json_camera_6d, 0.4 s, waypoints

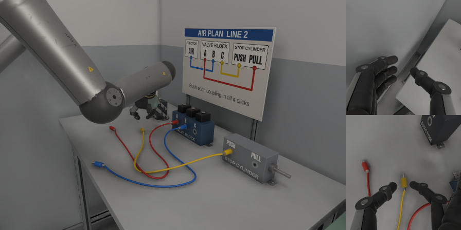R -126 7 1006, -21 60 77, 95 -8 32, 24, tips 0 -22 145, 23 102 129, 0 20 147, -23 100 132. L -512 -208 1184, 23 52 82, 92 15 -36, 24, tips 0 22 145, 23 -20 147, 0 -20 147, -23 -20 147. Base. Camera 431, 2 -94 -34
{"right": {"position": [-0.126, 0.007, 1.006], "rotation": [-0.250, -0.798, 0.548, 0.946, -0.079, 0.316], "gripper": 0.024, "thumb": [0.000, -0.022, 0.145], "index": [0.023, 0.102, 0.129], "middle": [0.000, 0.020, 0.147], "ring": [-0.023, 0.100, 0.132]}, "left": {"position": [-0.512, -0.208, 1.184], "rotation": [0.314, -0.839, 0.444, 0.920, 0.154, -0.359], "gripper": 0.024, "thumb": [0.000, 0.022, 0.145], "index": [0.023, -0.020, 0.147], "middle": [0.000, -0.020, 0.147], "ring": [-0.023, -0.020, 0.147]}, "base": [0.000, 0.000, 0.000]}

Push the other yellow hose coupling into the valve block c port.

{"right": {"position": [-0.131, 0.047, 1.032], "rotation": [-0.246, -0.801, 0.546, 0.947, -0.079, 0.312], "gripper": 0.024, "thumb": [0.000, -0.022, 0.145], "index": [0.023, 0.102, 0.130], "middle": [0.000, 0.020, 0.147], "ring": [-0.023, 0.103, 0.128]}, "left": {"position": [-0.512, -0.207, 1.185], "rotation": [0.315, -0.839, 0.444, 0.920, 0.155, -0.359], "gripper": 0.025, "thumb": [0.000, 0.023, 0.145], "index": [0.023, -0.020, 0.147], "middle": [0.000, -0.020, 0.147], "ring": [-0.023, -0.020, 0.147]}, "base": [0.000, 0.000, 0.000]}
